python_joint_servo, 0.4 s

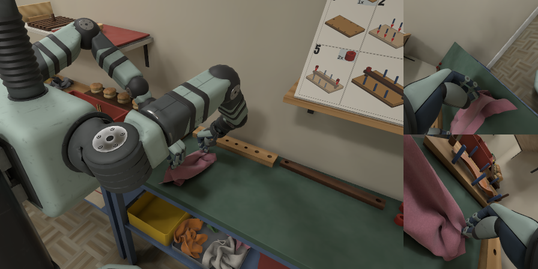R joints 104 8 8 72 -31 -26 -73, 549 -96 23, 0 0 -100, 14 99 0, 0, tips 13 31 106, 19 43 106, 3 41 107, -11 40 103. L joints 109 6 54 111 16 1 -77, 356 -100 90, -1 0 -100, 0 100 0, 0, tips 14 -35 102, 23 -42 104, 4 -39 106, -11 -38 102. Torso joints 723. Base. Camera -161 -537 694, 69 44 -58, 55 -84 2
right.servo_j([1.812, 0.140, 0.144, 1.255, -0.535, -0.460, -1.270])
right.gripper.move(0.000)
right.move_thumb(0.013, 0.031, 0.106)
right.move_index(0.019, 0.043, 0.106)
right.move_middle(0.003, 0.041, 0.107)
right.move_ring(-0.011, 0.040, 0.103)
left.servo_j([1.907, 0.108, 0.941, 1.931, 0.276, 0.010, -1.347])
left.gripper.move(0.000)
left.move_thumb(0.014, -0.035, 0.102)
left.move_index(0.023, -0.042, 0.104)
left.move_middle(0.004, -0.039, 0.106)
left.move_ring(-0.011, -0.038, 0.102)
torso.move(0.723)
base.move(0.000, 0.000, 0.000)

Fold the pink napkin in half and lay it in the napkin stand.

right.move_thumb(0.016, 0.061, 0.092)
right.move_index(0.016, 0.026, 0.098)
right.move_middle(0.004, 0.031, 0.101)
right.move_ring(-0.011, 0.039, 0.102)
left.move_thumb(0.016, -0.052, 0.094)
left.move_index(0.017, -0.032, 0.099)
left.move_middle(0.004, -0.031, 0.101)
left.move_ring(-0.011, -0.039, 0.102)
